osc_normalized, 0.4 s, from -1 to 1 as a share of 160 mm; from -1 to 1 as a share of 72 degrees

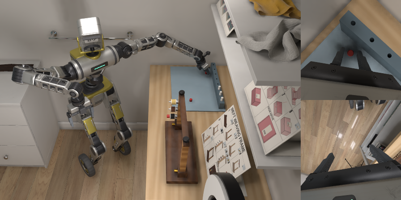R 376 -275 272, 0 0 -100, 0 100 0, 110. L 288 803 31, 9 49 -87, 98 -18 0, 40. Base. Camera 1466 -664 1437, -58 45 -68, 62 79 0

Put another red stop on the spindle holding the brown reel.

[0.000, 0.000, 0.000, 0.000, 0.000, 0.000, -1.00, 0.000, 0.003, -0.032, -0.001, 0.000, 0.007, 0.28, 0.000, 0.000, 0.000]
